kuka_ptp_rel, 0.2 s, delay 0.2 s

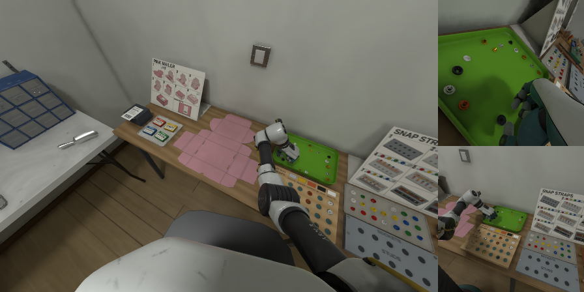R joints 37 -9 48 -44 -90 99, 548 -247 829, 0 0 -100, -2 -100 0, 12, tips 17 28 107, 17 66 108, 6 43 74, -10 40 66, -21 39 60. Torso joints 404. Base. Camera 70 13 1498, 58 12 -80, 20 -98 0

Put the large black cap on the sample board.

PTP_REL {A1 0.25, A2 -0.01, A3 -1.56, A4 0.01, A5 0.91, A6 0.93}
